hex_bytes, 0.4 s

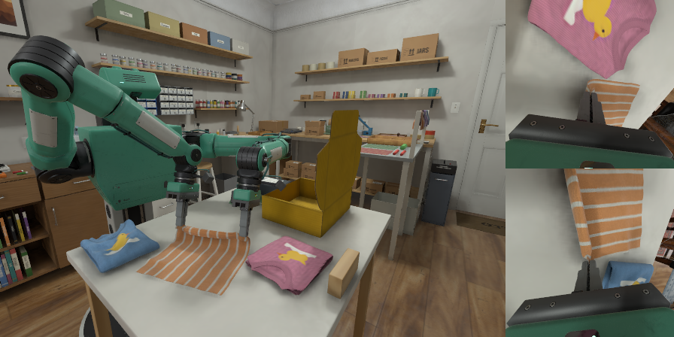R -223 341 672, -9 95 -30, -29 -31 -90, 2. L -25 341 608, -10 95 -28, -29 -30 -91, 2. Base. Camera 401, 0 25 97, 100 0 0

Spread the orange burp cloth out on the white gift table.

7FF66788478D7F07FAFAD80066B88C7857FF7F9FD3800800800
